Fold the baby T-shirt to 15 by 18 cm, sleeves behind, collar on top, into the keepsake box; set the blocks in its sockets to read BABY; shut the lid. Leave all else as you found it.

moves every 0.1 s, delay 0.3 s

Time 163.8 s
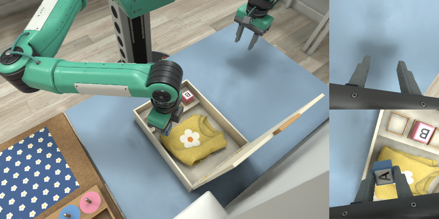C558 R501651331501600500541500591031e410609352 L571646414500600500430500572046e626588489

R504498516500484500500
R504499517500484500500
R504500517500484500500
R504500518500484500500
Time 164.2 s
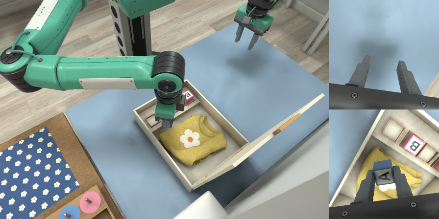C558 R502651337500600500516500599031e410608351 L571646414500600500430500572046e626588489

R504500519500484500500
R505500520500484500500
R505501522500483500500
R505503522500484500500
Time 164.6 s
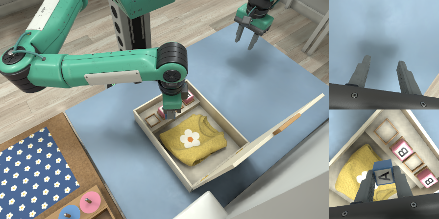C558 R504651344500600500491500600031e412609351 L571646414500600500430500572046e626588489

R505504520500484500500
R505505518500484500500
R505506516500484500500
R504510512500487500500
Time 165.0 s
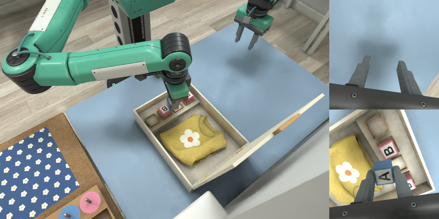C558 R507652353500600500467500594031e414610351 L571646414500600500430500572046e626588489

R502514507500490500500
R501518503
R500518502
R500511501
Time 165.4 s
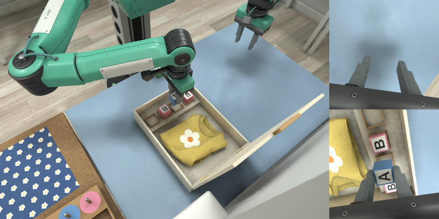C558 R509656360500600500446500584031e416612351 L571646414500600500430500572046e626588489

hold
R499499501
hold
hold
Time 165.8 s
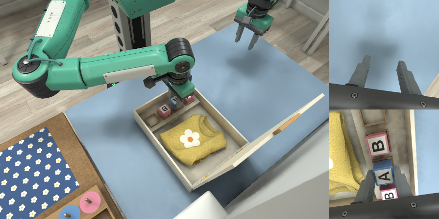C558 R509663361500600500442500581031e417615351 L571646414500600500430500572046e626588489

hold
R502501501500499500500
R503502502
R502501502
hold
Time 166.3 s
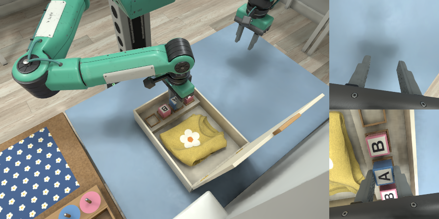C558 R509663361500600500442500582031e416615351 L571646414500600500430500572046e626588489

hold
hold
R500501501
R500502501
R499503501
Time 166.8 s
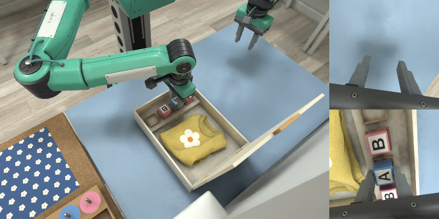C558 R510664361500600500441500581031e417615351 L571646414500600500430500572046e626588489

R499503501
R500503501
R500502501
R500502501
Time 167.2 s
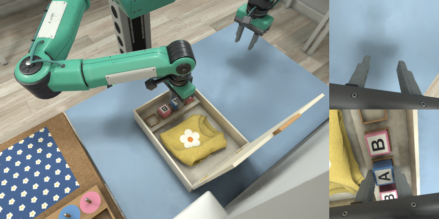C558 R510665361500600500441500581031e417616351 L571646414500600500430500572046e626588489

R499502501499500499500
R499499501500500500500
hold
R500499500500500500500
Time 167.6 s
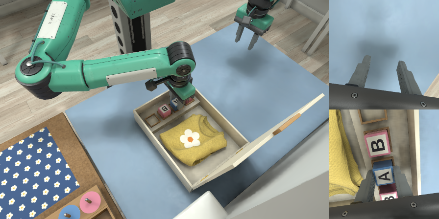C558 R510666361500600500441500581031e417616351 L571646414500600500430500572046e626588489

hold
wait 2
R500499501500500500517
hold
hold
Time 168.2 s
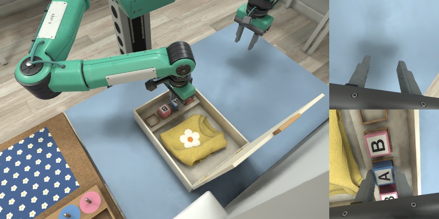C558 R510666361500600500441500581031e417616351 L571646414500600500430500572046e626588489

hold
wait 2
R499491501
R499483501
R499477503
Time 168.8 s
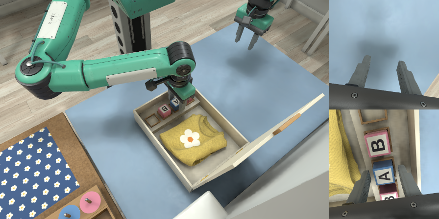C558 R510666361500600500441500581048e417616351 L571646414500600500430500572046e626588489

R497476507500499500500
R493479517500498500500
R489484527500498500500
R488491531499498500500
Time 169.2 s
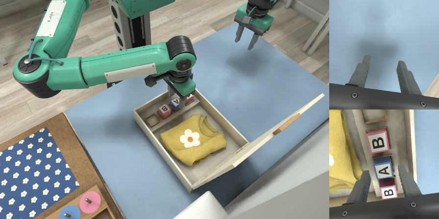C558 R510660362500600500441500581048e417614351 L571646414500600500430500572046e626588489

R488497531500498500500
R488500531
R488502531500498500500
R489503532
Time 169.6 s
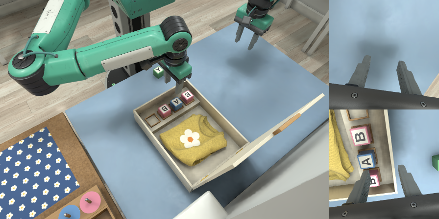C558 R506653372500600499439501579048e416611351 L571646414500600500430500572046e626588489

R489503532500498500500
R489504530500498501500
R489506528501498501500e502502499
R489511526
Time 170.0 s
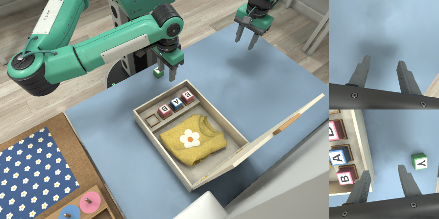C558 R501654385501600499437501578048e415613351 L571646414500600500430500572046e626588489

R489515524500499500500
R491515520
R494512514
R497507507
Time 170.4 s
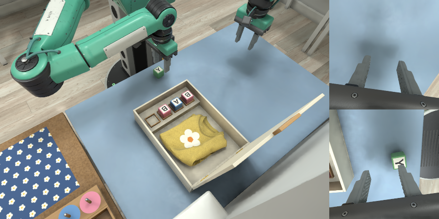C558 R496657398500600500435500576048e417614351 L572646414500600500430500572046e626588489

hold
hold
hold
hold
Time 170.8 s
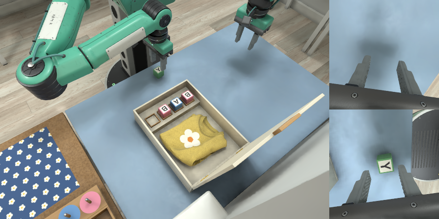C558 R494663404501600499434501575048e417618351 L571646414500600500430500572046e626588489

R500503502
R500507502
R500512502
R500515502500499500500
R499517502
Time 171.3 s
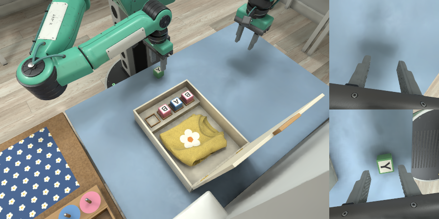C558 R494664404500600500434501576048e418618351 L571646414500600500430500572046e626588489

R499517502500500500500
R500513501
R500509500
hold
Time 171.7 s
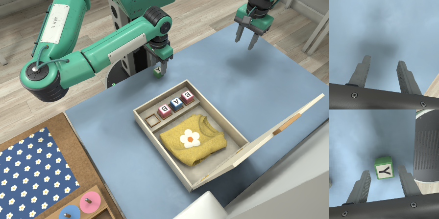C558 R494670405500600500434500575048e417622352 L571646414500600500430500572046e626588489

hold
R500499501
hold
R500499501500500500495
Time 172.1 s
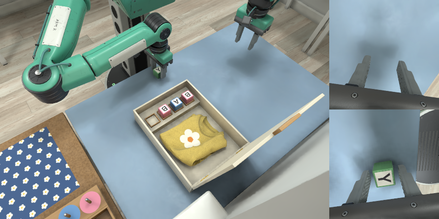C558 R494675404500600500434500575048e417625353 L571646414500600500430500572046e626588489

hold
R499499501500500500495
hold
R499500501500500500495
hold
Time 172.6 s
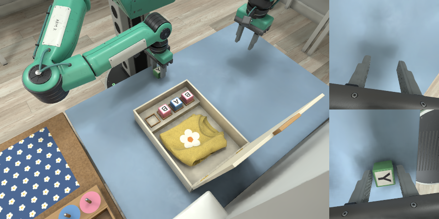C558 R494675405500600500434500575043e417625353 L571646414500600500430500572046e626588489

R500499500500500500495
hold
R500499501
hold
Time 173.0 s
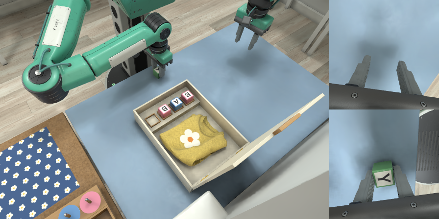C558 R494675405500600500434500575033e417625353 L571646414500600500430500572046e626588489

R499499501500500500495
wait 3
R500491500500502500500
R500482499500504500500
R499476498500507500500
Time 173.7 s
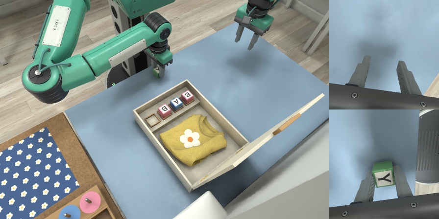C558 R494675405500600500434500575031e417625353 L571646414500600500430500572046e626588489

R498474497500511500500
R498479496500514500500
R499485494499515500500
R499487493500516500500
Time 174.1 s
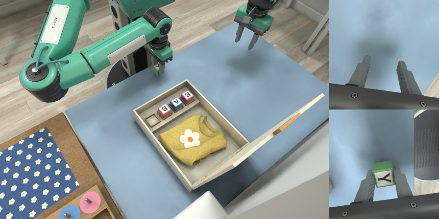C558 R494668404500600500439500579031e417621352 L571646414500600500430500572046e626588489

R498488493500517500500e495491500
R498489493500516500500e492491499
R498490492500516500500
R498491491500516500500
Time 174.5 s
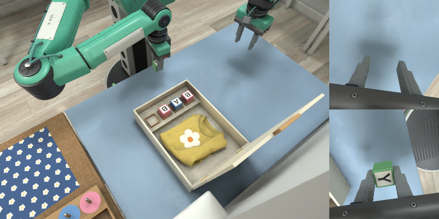C558 R493661401500600500458500591031e415617352 L571646414500600500430500572046e626588489

R498492491500516500500
R498493491499517500500
R498494491499516500500
R498495491500516500500
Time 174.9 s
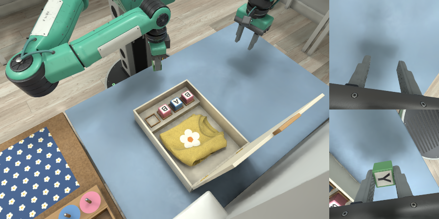C558 R493657398500600500480500598031e412614352 L571646414500600500430500572046e626588489

R497496490500517500500
R498496490500516500500
R498497491500516500500
R498498492500516500500
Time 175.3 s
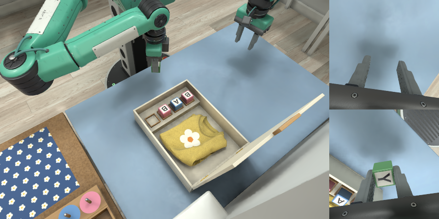C558 R492654393500600500508500600031e409613352 L571646414500600500430500572046e626588489

R499498492500516500500
R499498491500516500500
R499498491499516500500
R498498491499516500500
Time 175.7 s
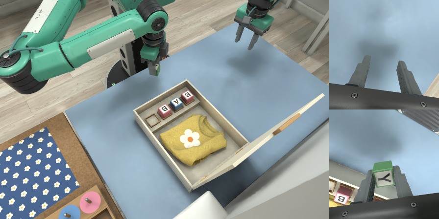C558 R491653389500600500530500595031e406612353 L571646414500600500430500572046e626588489

R498498491500517500500
R499498491500517500500
R499498491500516500500
R499498491500516500500e496497501
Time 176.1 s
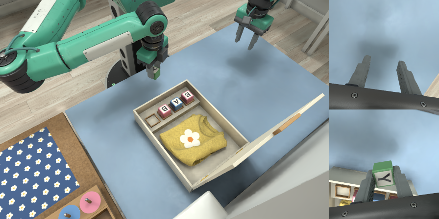C558 R490653384500600500555500583031e404612353 L571646414500600500430500572046e626588489

R498499492500516500500e496496501
R498499491500516500500
R499498491500516500500
R499498491499516500500
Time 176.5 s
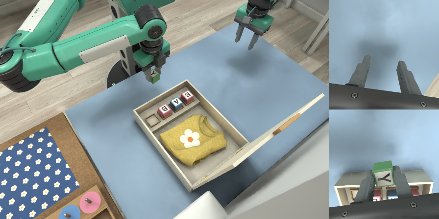C558 R490652379500600500575500567031e402611354 L571646414500600500430500572046e626587489

R499499491499516500500
R499498490500517500500
R499498491500516500500
R499499491500516500500
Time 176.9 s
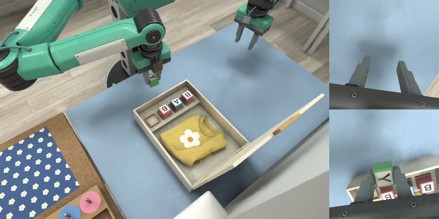C558 R490652375500600500589500546031e400611354 L571646414500600500430500572046e626588489

R499499490500516500500
R499498490500516500500
R499498491500517500500
R499499491500517500500
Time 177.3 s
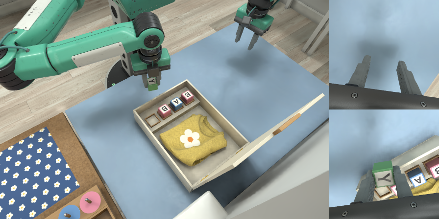C558 R489652370500600500598500522031e398611355 L571646414500600500430500572046e626588489

R500499490499516500500
R500499490499516500500
R500499490500516500500
R499499490500516500500
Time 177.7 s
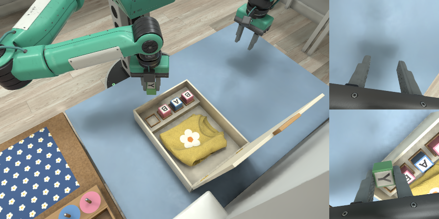C558 R489652366500600500600500496031e397611355 L571646414500600500430500572046e626588489

R499499490500517500500
R500499490500517500500
R500499490500516500500
R501499489500516500500e502497499
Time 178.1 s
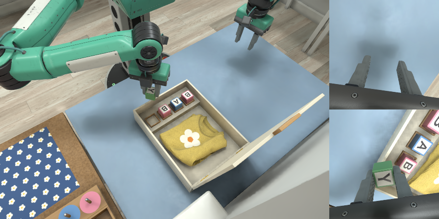C558 R489651361500600500596500472031e397611355 L571646414500600500430500572046e626588489

R501499488500516500500
R501500487500516500500
R501502487499516500500
R501505487499516500500
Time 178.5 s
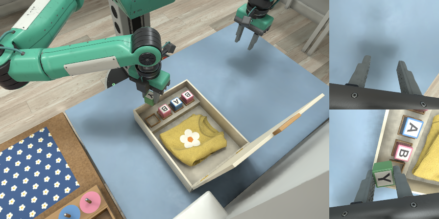C558 R489652356500600500585500448031e397610355 L571646414500600500430500572046e626588489

R501507489500516500500
R501511493500513500500
R500515496500509500500
R500518498500504499500
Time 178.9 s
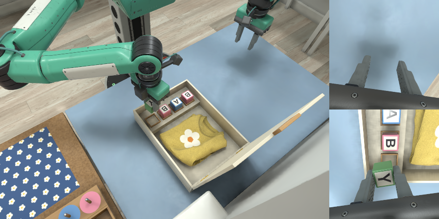C558 R489653349500600500570500428031e397611355 L571646414500600500430500572046e626588489

R500518500
R500511501
hold
R500499501
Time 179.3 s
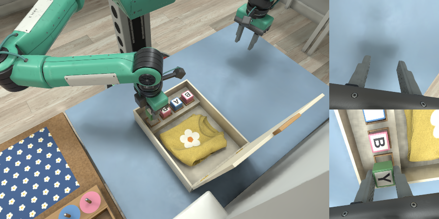C558 R490660347500600500559500419031e397614355 L571646414500600500430500572046e626588489

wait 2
R499501501500500501500
R499502501
hold
R500500501
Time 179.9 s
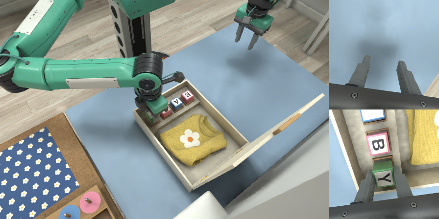C558 R490663347501600500559500419031e397615356 L571646414500600500430500572046e626588489

hold
hold
hold
R499500501
R499502501
